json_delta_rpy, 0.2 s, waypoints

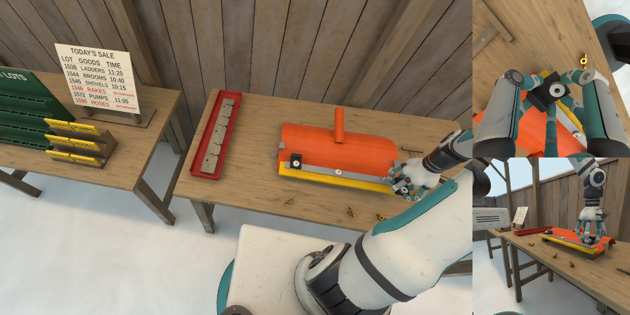R 446 -322 118, 0 0 -100, -2 100 0, 40, tips 0 -34 146, 36 -12 146, 14 20 146, -15 20 145, -35 -11 146. Base. Camera 9 198 833, 52 10 -85, 20 -98 0

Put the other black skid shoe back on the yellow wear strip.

{"arm": {"position": {"x": 40.1, "y": 24.9, "z": 2.0}, "rotation": {"roll": 0.4, "pitch": -0.1, "yaw": 0.5}, "grip": 0.16, "thumb": {"thumb_x": 0.0, "thumb_y": 13.9, "thumb_z": -5.6}, "index": {"index_x": -15.9, "index_y": 3.4, "index_z": -5.9}, "middle": {"middle_x": -7.1, "middle_y": -13.6, "middle_z": -7.8}, "ring": {"ring_x": 6.4, "ring_y": -13.5, "ring_z": -7.0}, "little": {"little_x": 16.9, "little_y": 3.5, "little_z": -6.0}}, "base": {"forward": -0.2, "left": -0.1, "turn_left": 0.0}}
